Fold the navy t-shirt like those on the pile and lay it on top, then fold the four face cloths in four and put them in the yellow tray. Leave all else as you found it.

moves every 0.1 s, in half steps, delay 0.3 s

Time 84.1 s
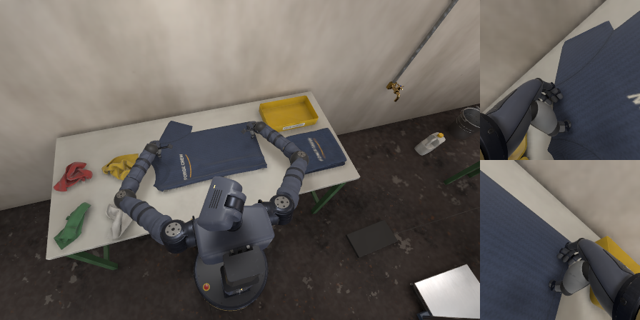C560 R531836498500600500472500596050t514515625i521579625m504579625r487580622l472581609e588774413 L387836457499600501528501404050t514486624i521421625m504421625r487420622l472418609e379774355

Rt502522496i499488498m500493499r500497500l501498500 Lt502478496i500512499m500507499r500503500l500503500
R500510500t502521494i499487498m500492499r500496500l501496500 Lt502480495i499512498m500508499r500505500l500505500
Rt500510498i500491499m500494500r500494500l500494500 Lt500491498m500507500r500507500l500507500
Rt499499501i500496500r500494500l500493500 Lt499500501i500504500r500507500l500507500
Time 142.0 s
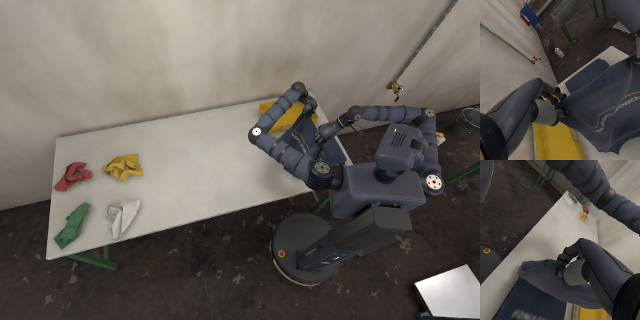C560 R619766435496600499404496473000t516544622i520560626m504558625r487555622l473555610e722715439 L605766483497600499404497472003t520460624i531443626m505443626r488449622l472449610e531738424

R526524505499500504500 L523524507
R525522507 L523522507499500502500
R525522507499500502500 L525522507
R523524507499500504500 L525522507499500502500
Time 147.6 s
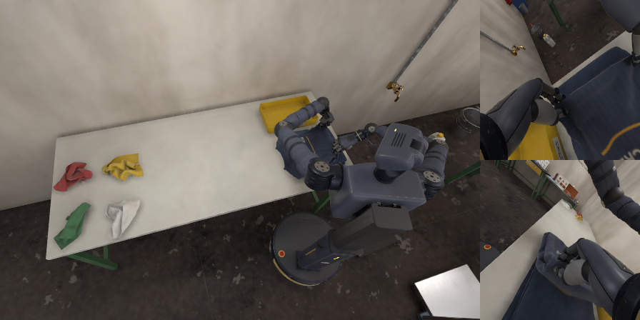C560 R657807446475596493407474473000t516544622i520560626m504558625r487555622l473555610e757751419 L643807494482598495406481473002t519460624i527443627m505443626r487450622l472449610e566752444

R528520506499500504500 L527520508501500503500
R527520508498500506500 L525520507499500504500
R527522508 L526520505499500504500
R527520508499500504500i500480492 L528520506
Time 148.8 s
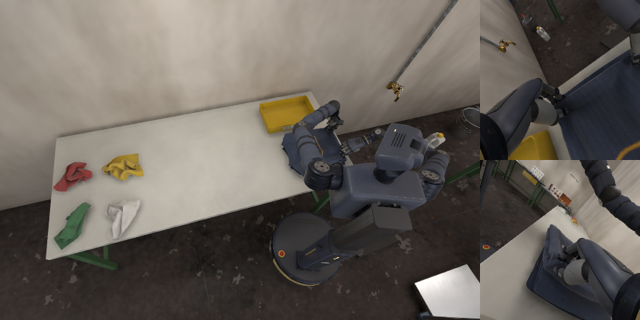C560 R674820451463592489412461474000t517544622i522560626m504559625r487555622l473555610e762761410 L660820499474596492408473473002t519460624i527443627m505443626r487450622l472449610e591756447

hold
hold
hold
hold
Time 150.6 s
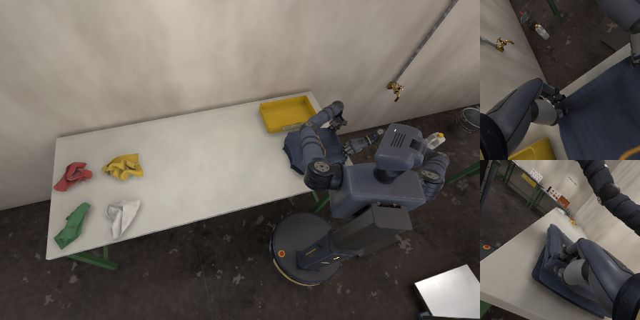C560 R679823452461591489412459474000t517544622i522560626m504559625r487555622l473555610e762762409 L665823501472596492408471473002t519461624i527443627m505443626r487450622l472449610e599757446

R500496500t498480502i500511500m500511501r501509500l500508500 L500496500t498513500i498490499m500491500r500492500l500491500
R500494500t499492501i500504501m500503501r500504500l500505500 L500494500t499508500i499495499m500497500
R502494501t500489500i500510500m500510500r500510500l500512500 L500494500t500513500i500489500m500490500r500491500l500489500
R502496501t500493500i500507500m500507500r500509500l500510500 L500494500t500510500i500490500m500491500r500490500l500488500
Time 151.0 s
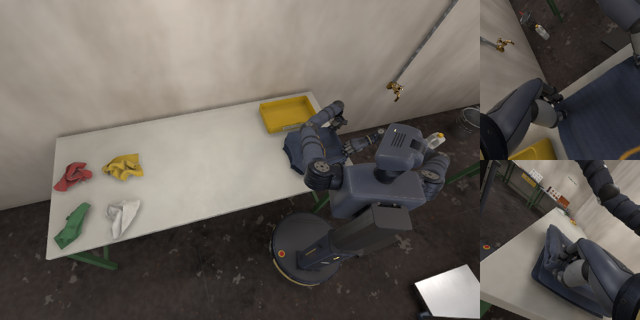C560 R679822452461591489412459474011t516535624i521561625m504562625r487561621l473562610e762762409 L665822501472596492408471473011t515465624i521440626m504439625r488442622l472438610e599756447

R500498500r500508500 Lt500507500r500490500
Rt500497500 Lt500503500r500493500
hold
hold
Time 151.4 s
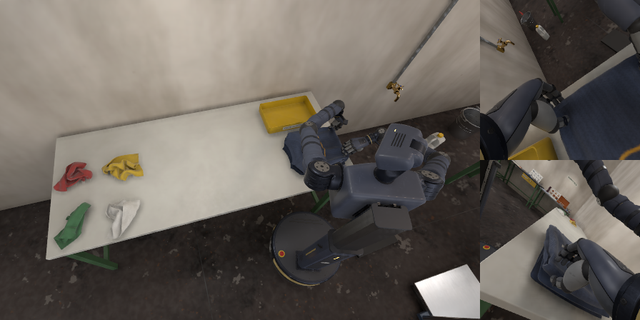C560 R679821452461591489412459474035t515522624i521571625m504572625r487571622l472574610e763761408 L665821501472596492408471473033t515478624i521429625m504430625r488432622l472428610e599756447

hold
R499484497501500496500t500498500i500502500m500502500r500502500l500502500 L500484500499500497500t500501500i501499500m500498500r500498500l500498500e492488503
R499464497501500492500t500497500i500504500m500504500r500503500l500504500 L500466500500500494500t500504500i501496500m500495500r500495500l500495500
R498448499502500488500t500495500i500505500m500505500r500505500l500505500 L498448499504500491500t500505500i500496500m500495500
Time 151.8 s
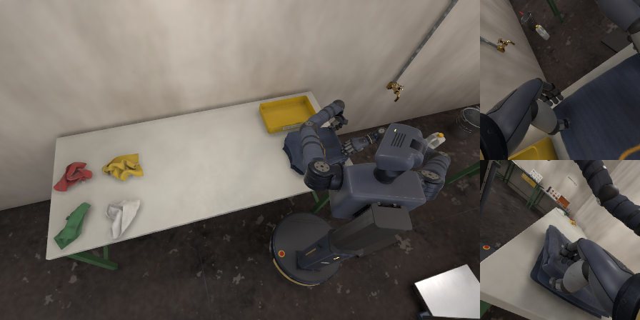C560 R679821452461591489412459474040t515519624i521574625m504574626r487575621l472576610e763761408 L665821501472596492408471473040t515481624i520425625m504426625r487425622l472424610e599756447

R496438499504502484500 L494438498504498489500
R496434499502512484500e523448496 L490434498504490489500
R498436499501524487500e525448490 L489436496504482491500
R500438500500528489500e525452484 L481440493503480493500
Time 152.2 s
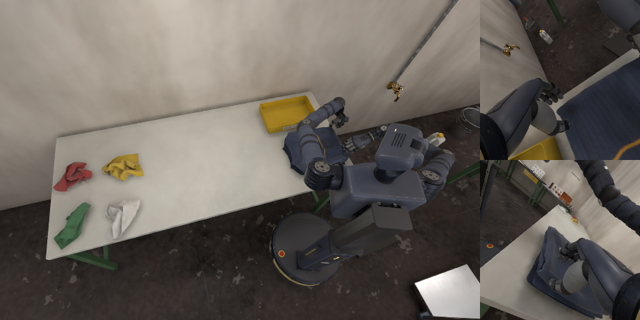C560 R679812452467594490410466474048t514516624i521578625m504578626r487579621l472581610e764757409 L665812501477597494407476473048t514485624i521422625m504421625r487421622l472419610e595753448

R500440500498528489500e520456486 L471440491502478494500
R499442502498528489500e514458490 L459442489504478495500
R500444506498528489500e514456490 L449444487505478493500
R500446506498528489500 L439448485503478493500
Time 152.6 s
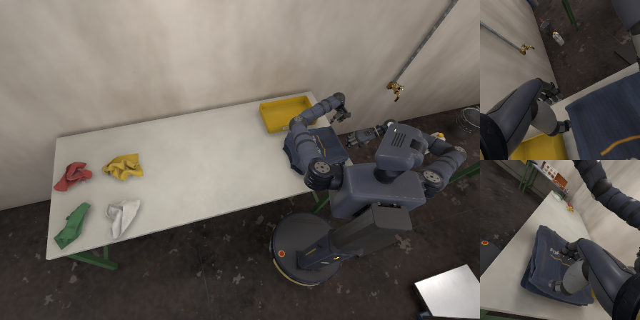C560 R679798452476597496404476490050t514514624i521579625m504579626r487580621l472582610e769746407 L662798500485599494410484460050t514486624i521421625m504421625r487420622l472419610e584748449

R500450506498528489500 L432452483502478494500e420480478
R501454509500528489500 L424454480502478494500e416476473
R502458511500528489500 L417458477504480495500
R502464511498528489500 L407466473504480495500
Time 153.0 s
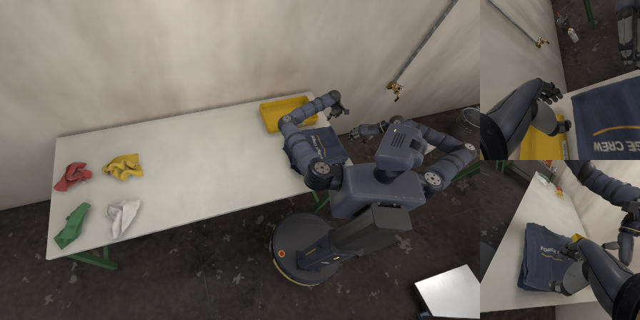C560 R679786454484599499402484511050t514514624i521579625m504579626r487580621l472582610e772736405 L650787497491599496417490445050t514486624i521421625m504421625r487420622l472419610e568744447

R501470513498528489500 L401470473503478493500
R501476513497526490500 L401478473502480494500
R504482512499522491500 L409484474501482496500
R505490510501518492500 L429490479501486496500
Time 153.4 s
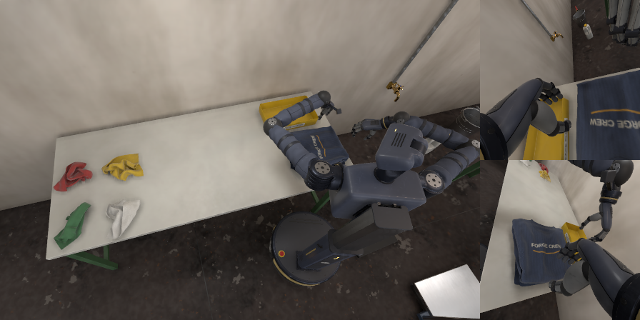C560 R680778456493600500406493532050t514514624i521579625m504579626r487580621l472582610e772728405 L631778492496600498427496432050t514486624i521421625m504421625r487420622l472419610e549740439

R503494508500512494500 L450494485501492498500
R502498505499506497500 L473498492500496500500
hold
R500500500
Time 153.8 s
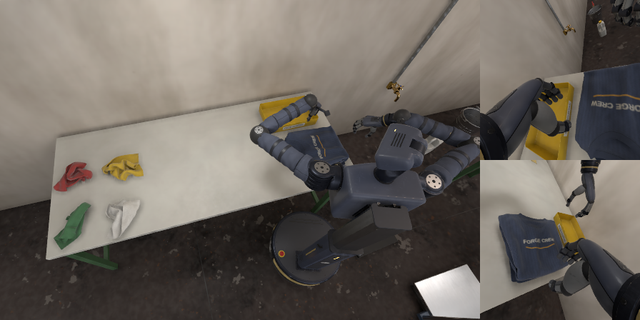C560 R681775459499600500412499547050t514514624i521579625m504579626r487580621l472582610e771723407 L613774486500600500436500423050t514486624i521421625m504421625r487420622l472419610e533740426

hold
L500500500
B499500496
B497500488
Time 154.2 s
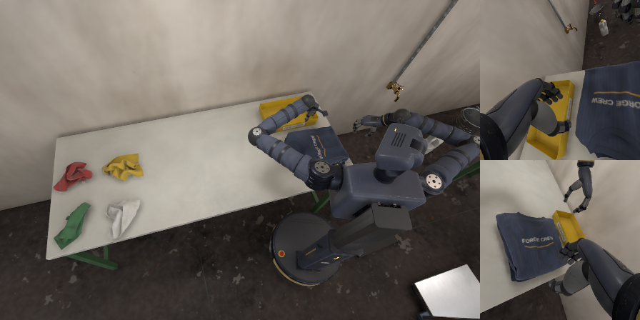C560 R681774459500600500412500548050t514514624i521579625m504579626r487580621l472582610e771723407 L611774486500600500437500422050t514486624i521421625m504421625r487420622l472419610e530739423

B495500478
B492500469
R505500498 L505498498 B490500461
B488500453
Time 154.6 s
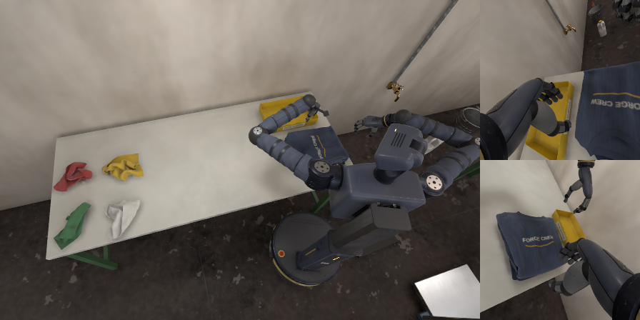C560 R683774458500600500414500550050t514514624i521579625m504579626r487580621l472582610e772723405 L614775486500600500435500424050t514486624i521421625m504421625r487420622l472419610e531739424

B487501446
B485501440
B484501435
L501498498 B482501430
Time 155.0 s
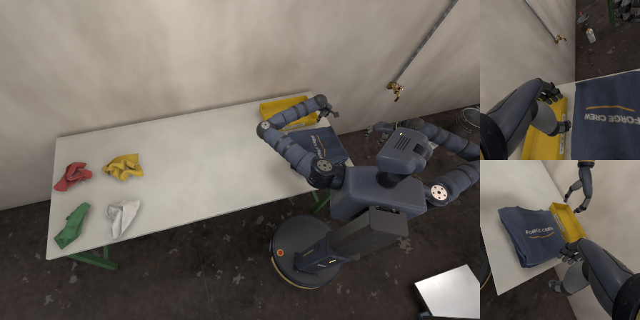C560 R697774447500600500421500561050t514514624i521579625m504579626r487580621l472582610e777723386 L632774484500600500426500433050t514486624i521421625m504421625r487420622l472419610e540739433

L501498498 B481501425
R500498496 B481501422
B480502420
R500500500 L500500500 B480502419
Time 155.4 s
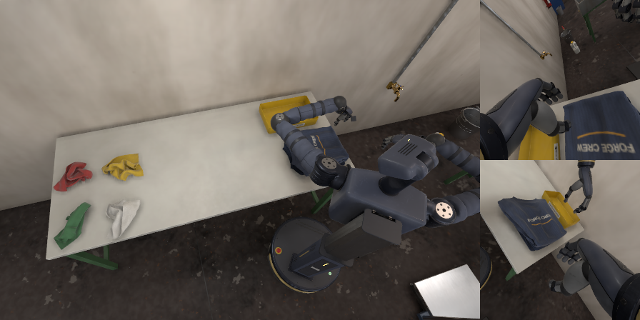C560 R715775428500600500435500576050t514514624i521579625m504579626r487580621l472582610e781723352 L659774477500600500414500449050t514486624i521421625m504421625r487420622l472419610e558739445

B480502420
B480502421
B480502422
B481502425
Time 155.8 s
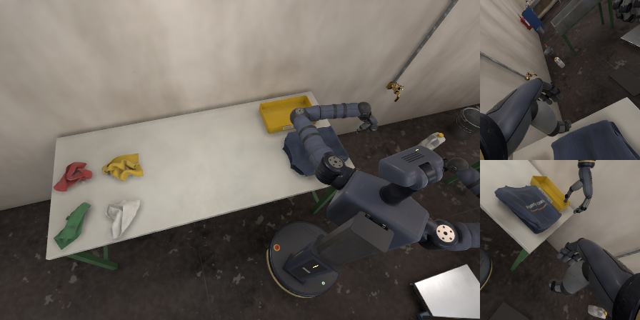C560 R732774399500600500455500589050t514514624i521579625m504579626r487580621l472582610e777723310 L689774461500600500404500472050t514486624i521421625m504421625r487420622l472419610e584739455

B482502429
B483501434
B485501440
B487501446
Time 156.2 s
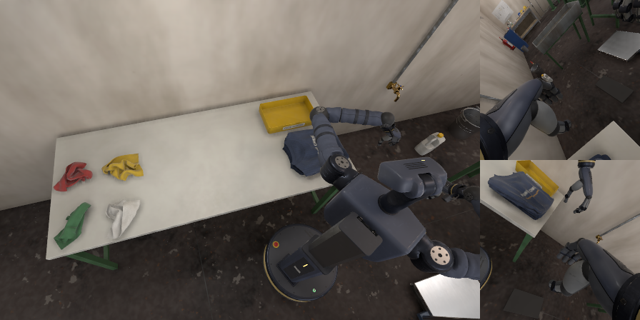C560 R740774369500600500478500597050t514514624i521579625m504579626r487580621l472582610e762723272 L713774439500600500400500495050t514486624i521421625m504421625r487420622l472419610e610739458

B488501452
L499500502 B490501459
R499500502 B492501467
L499500504 B494501476
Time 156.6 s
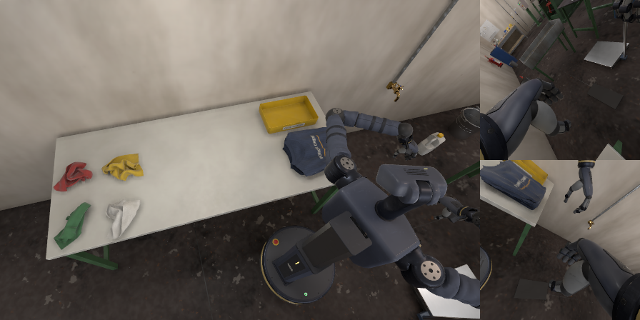C560 R741774345500600500495499600050t514514624i521579625m504579626r487580621l472582610e745723244 L728774419500600500401500513050t514486624i521421625m504421625r487420622l472419610e630739456

R500500504 B496501485
L499502504
B495501499
B487501500
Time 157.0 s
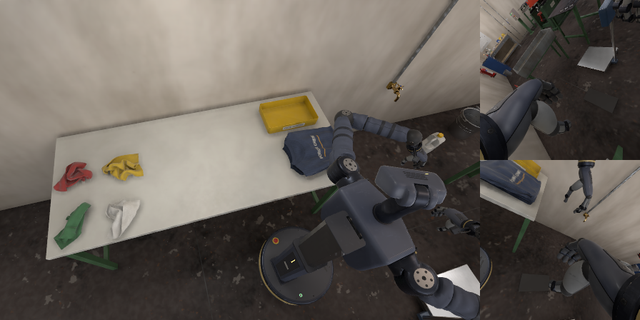C560 R740774333500600501505499600050t514514624i521579625m504579626r487580621l472582610e733723231 L733774408500600500403500522050t514486624i521421625m504421625r487420622l472419610e641739454

R496498499 B477501501
B467500503
B457500505
B449500504
